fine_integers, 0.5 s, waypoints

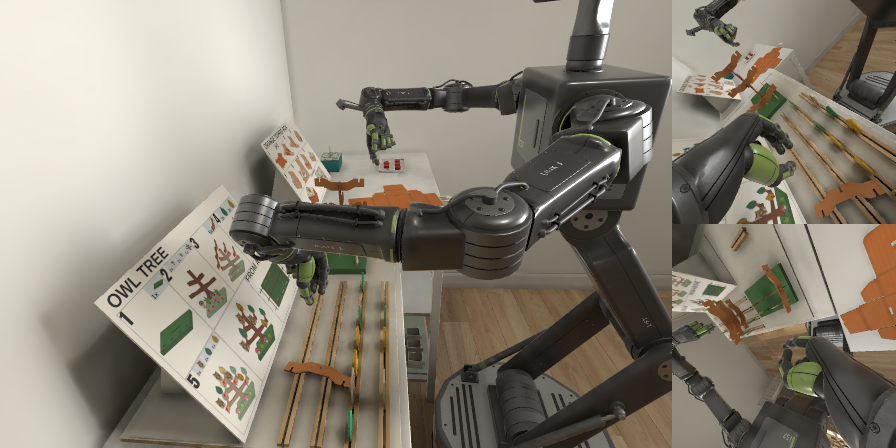R 426 -189 280, -43 90 10, 11 16 -98, 0, tips 33 78 95, 29 110 121, 5 40 64, -10 38 59, -22 38 55. L 515 332 137, -1 -2 -100, 16 99 -2, 17, tips 15 -31 124, 24 -63 125, 6 -63 125, -10 -40 66, -21 -39 59. Base. Camera 339 877 554, 20 -87 -44, -98 -19 -7
42617,-18915,27972,-14041,-4494,2267,0,3281,7791,9477,2875,10994,12111,520,3977,6396,-989,3767,5852,-2210,3759,5460,51521,33215,13728,-2563,-31203,254,1674,1479,-3099,12434,2415,-6277,12545,610,-6269,12529,-985,-3987,6559,-2124,-3879,5932,0,0,0

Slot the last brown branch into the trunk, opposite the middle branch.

42613,-18906,27980,-14035,-4497,2265,0,3280,7785,9473,2875,10978,12117,502,3914,6440,-992,3778,5922,-2192,3762,5450,50702,39524,11350,-3120,-31170,147,1695,1476,-3109,12434,2417,-6282,12543,625,-6317,12492,-988,-3993,6576,-2097,-3886,5897,-8,6,-1
